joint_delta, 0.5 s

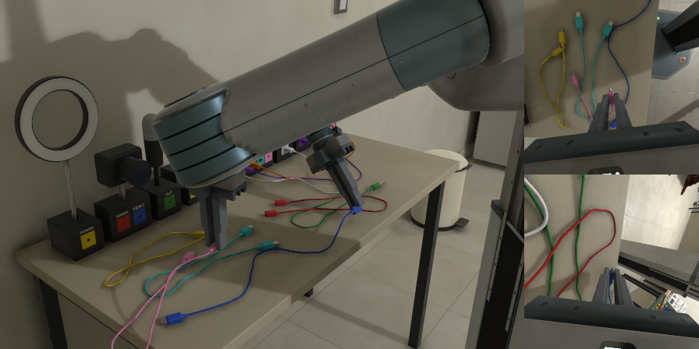R joints -26 48 -5 108 79 -94 147, 168 -357 805, -46 50 -74, -55 50 67, 11. L joints 67 9 -101 92 68 -75 -32, 496 -64 870, -3 -4 -100, -87 50 0, 13. Torso joints 874. Base. Camera 397 848 1425, 1 -91 -41, -100 -1 0

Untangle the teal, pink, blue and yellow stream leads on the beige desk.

R565466462409530470494497 L433405460395449542475497 B500500500
